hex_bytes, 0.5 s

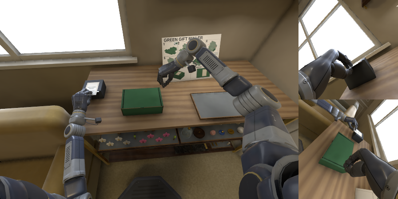R 85 451 486, -2 100 0, -100 -2 3, 0, tips 15 43 123, 24 51 125, 6 53 125, -10 41 60, -22 40 54. L -356 519 475, -8 47 88, 5 88 -47, 2, tips 15 -37 124, 24 -54 126, 7 -54 125, -10 -40 66, -21 -40 59. Base. Head -3 50. Camera 597, 0 77 64, 100 0 0

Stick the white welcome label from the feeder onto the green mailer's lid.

800800800800800800FFF8008008008008008008008008008008008008008008008007FC7FD800800800FFF81976A7C47ED8297E17F686E7E18008007DF7FC8007D2800800800800800
